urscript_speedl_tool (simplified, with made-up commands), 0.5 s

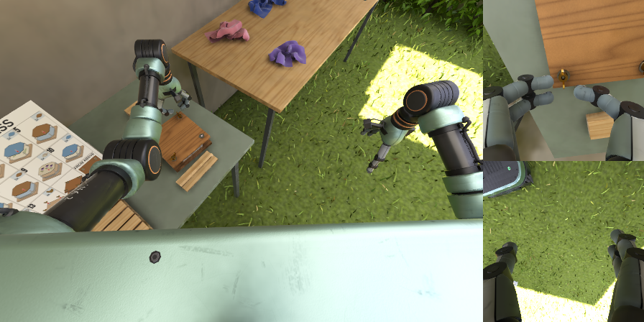R 430 567 326, 0 100 0, 21 0 98, 126, tips 0 -74 146, 12 71 147, -12 71 148. L -251 587 512, 0 100 0, -80 0 -60, 24, tips 0 22 129, 12 -20 131, -12 -20 130. Base. Camera 682, 0 89 45, 100 0 0

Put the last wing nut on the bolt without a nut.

right: speedl(in_tool([0.001, 0.008, 0.046, 0.11, 0.55, -0.12]), a=5)
right: rq_move(45)
right: set_thumb([0.000, 0.030, -0.001])
right: set_index([0.000, -0.033, -0.001])
right: set_middle([0.000, -0.032, -0.001])
left: speedl(in_tool([0.002, 0.001, -0.054, 0.33, -0.45, -0.02]), a=5)
left: rq_move(205)
left: set_thumb([0.000, 0.000, 0.000])
left: set_index([0.000, 0.000, 0.000])
left: set_middle([0.000, 0.000, 0.000])
set_base([0.000, 0.000, 0.000])
